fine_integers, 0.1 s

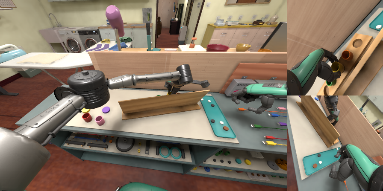R 497 -329 138, 0 0 -100, 72 70 0, 16, tips 17 25 106, 17 69 108, 6 43 74, -10 41 66, -22 39 60. L 608 -45 71, -1 19 -98, -100 1 1, 31, tips 15 -23 125, 24 -68 126, 7 -70 125, -10 -43 56, -22 -42 51. Base. Head 12 34. Camera 159 17 464, 71 17 -68, 20 -98 -3
49725,-32909,13837,12188,28937,-15,1573,1696,2546,10605,1693,6895,10804,633,4342,7409,-973,4064,6557,-2172,3899,5981,60782,-4491,7133,-21182,21367,2118,3135,1488,-2257,12460,2418,-6825,12552,675,-6959,12485,-1009,-4283,5596,-2185,-4190,5051,0,0,0,2021,5856

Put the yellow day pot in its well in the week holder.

49722,-32884,13862,12189,28936,-15,1593,1691,2542,10603,1666,6892,10795,634,4412,7349,-974,4055,6546,-2155,3901,5990,60729,-4623,6689,-21199,21363,2088,1674,1617,-3377,12237,2329,-6227,12377,657,-6528,12377,-1064,-4242,5584,-2133,-4155,5101,2,-4,-2,2014,5855
